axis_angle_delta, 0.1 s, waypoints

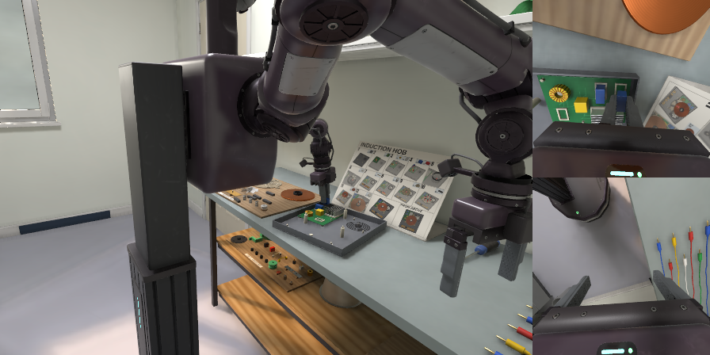R 201 -521 213, 0 0 -100, 97 -25 0, 110. L 582 154 56, 14 -8 -99, 97 19 13, 15. Base. Camera -280 -662 466, 55 79 -27, 82 -57 2

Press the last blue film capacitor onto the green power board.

right position: 0.0 0.1 0.0; rotation: 0.69 -0.66 0.30 0.7
left position: 0.0 0.2 -0.5; rotation: -0.79 0.60 -0.09 0.3; gripper: 0.0
base: 0.0 0.0 0.0
